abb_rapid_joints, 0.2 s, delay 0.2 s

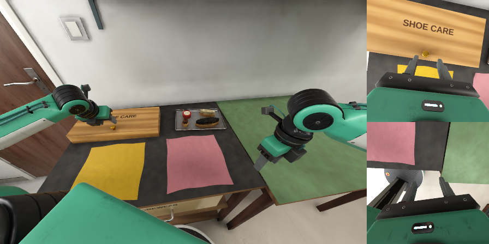R joints 91 43 -75 128 100 -101 45, 420 -146 162, 0 0 -100, 67 -75 0, 60. L joints 116 104 -105 135 68 -85 57, 411 513 140, 44 22 -87, 45 -89 0, 50. Torso joints 506. Camera 131 31 524, 70 26 -67, 35 -94 0
T_ROB_R: MoveAbsJ [90.5,42.7,-75.4,128.2,99.9,-101.4,44.9], vmax, fine, tool0;
T_ROB_R: g_MoveTo 59.8;
T_ROB_L: MoveAbsJ [115.5,104.5,-104.6,135.5,67.8,-85.3,57.3], vmax, fine, tool0;
T_ROB_L: g_MoveTo 50.3;
Set_torso [506.3];

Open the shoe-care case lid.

T_ROB_R: MoveAbsJ [90.0,44.9,-74.6,128.7,100.0,-102.1,35.9], vmax, fine, tool0;
T_ROB_L: MoveAbsJ [113.7,104.4,-106.1,134.6,65.6,-82.8,57.3], vmax, fine, tool0;
